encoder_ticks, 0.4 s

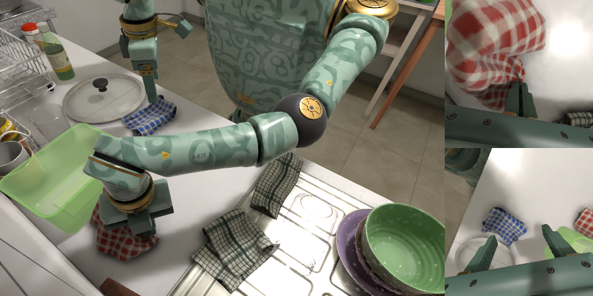R joints 129 30 -100 115 -101 100 -84, 443 -91 452, 0 0 -100, 71 70 0, 80. L joints 92 5 -70 47 106 -116 -49, 662 83 312, 0 0 -100, -80 60 0, 3. Torso joints 196. Base. Camera 770 324 810, -55 -37 -75, -58 82 2
3520,2388,908,3354,902,3189,1097,80,3095,2106,1253,2585,3255,726,1491,3,196,0,0,2048

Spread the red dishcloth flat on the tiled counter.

3520,2389,908,3354,902,3189,1097,80,3118,2150,1254,2675,3327,656,1576,5,196,0,0,2048
